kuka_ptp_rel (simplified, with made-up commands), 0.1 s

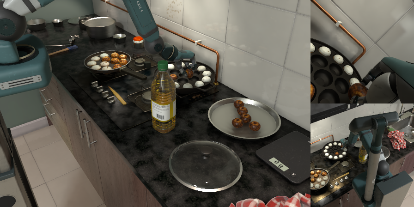R joints -1 57 101 -32 0, 702 23 118, 29 0 -96, 96 1 29, 8, tips 15 30 124, 15 63 125, 6 43 69. Torso joints 871. Base. Camera 95 -955 708, 35 76 -55, 90 -43 -3

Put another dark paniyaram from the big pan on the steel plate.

PTP_REL {A1 2.10, A2 0.16, A3 -1.60, A4 2.63, A5 -0.27}
GRIP(6.1)
